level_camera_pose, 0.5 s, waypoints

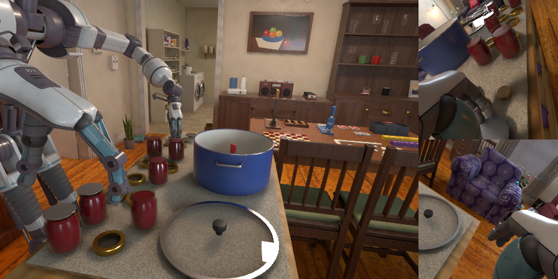R -190 177 318, 0 100 0, 99 0 -15, 119, tips 21 -14 152, 34 130 154, 9 130 155. L -171 399 1260, -1 100 0, -38 -1 92, 41, tips 21 -27 154, 34 -87 155, 9 -89 155. Base. Camera 442, 1 32 95, 100 -4 0
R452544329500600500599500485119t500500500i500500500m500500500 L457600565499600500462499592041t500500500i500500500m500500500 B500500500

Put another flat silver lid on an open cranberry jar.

Rm499500500 L457600565499600500461500592025t501486497i499506499m500506498
